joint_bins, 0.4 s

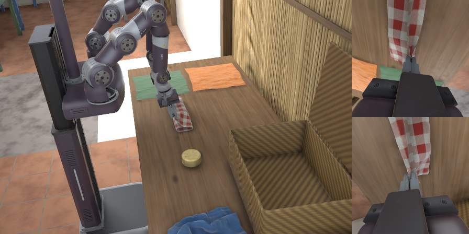R joints -18 50 -3 139 1 -19 -72, 358 -96 85, 20 6 -98, 98 -3 20, 8. L joints -12 37 21 128 0 -16 -79, 355 125 85, 19 -4 -98, -98 2 -19, 3. Torso joints 772. Base. Camera 181 -1540 1011, 11 83 -54, 98 -18 -8

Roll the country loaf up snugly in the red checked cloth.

125 141 142 132 128 87 132 13 124 138 146 130 131 87 129 6 128 128 128 128
